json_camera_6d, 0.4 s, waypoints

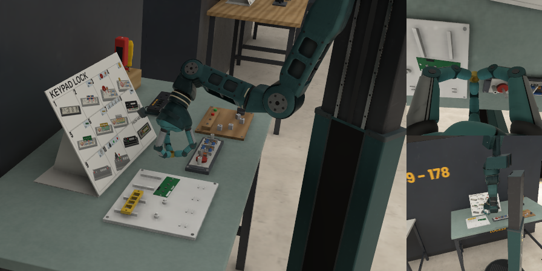R -90 59 1551, -9 91 40, 62 -26 74, 14, tips 0 -15 135, 13 8 135, -13 8 135. Base. Camera 744, 9 -91 -40
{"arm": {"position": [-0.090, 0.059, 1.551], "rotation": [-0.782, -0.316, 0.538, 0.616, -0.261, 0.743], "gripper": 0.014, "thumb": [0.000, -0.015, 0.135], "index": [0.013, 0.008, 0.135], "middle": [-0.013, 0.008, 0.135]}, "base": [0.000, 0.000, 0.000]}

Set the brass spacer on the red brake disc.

{"arm": {"position": [-0.008, 0.024, 1.608], "rotation": [-0.616, -0.365, 0.698, 0.783, -0.187, 0.593], "gripper": 0.000, "thumb": [0.000, -0.012, 0.133], "index": [0.008, 0.004, 0.132], "middle": [-0.008, 0.005, 0.132]}, "base": [0.000, 0.000, 0.000]}
